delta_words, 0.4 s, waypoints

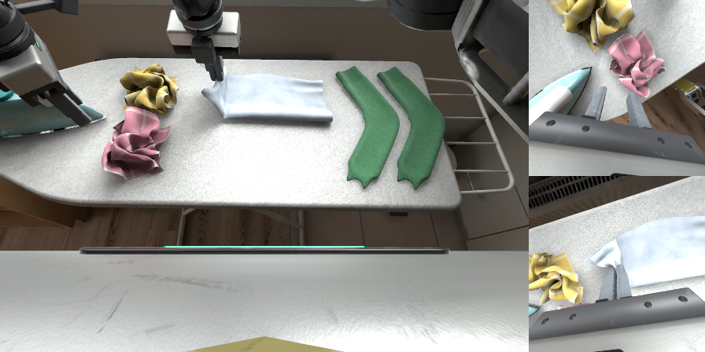R -97 383 400, 0 99 12, 100 0 -5, 3. L -309 333 270, 1 100 0, 57 -1 -82, 37. Base. Head 0 66. Camera 1325, 0 91 41, 100 0 0

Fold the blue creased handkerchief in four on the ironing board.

R right 5 up 5 near 1 close 3 L right 1 up 1 away 1 tipaway 0 B500500500
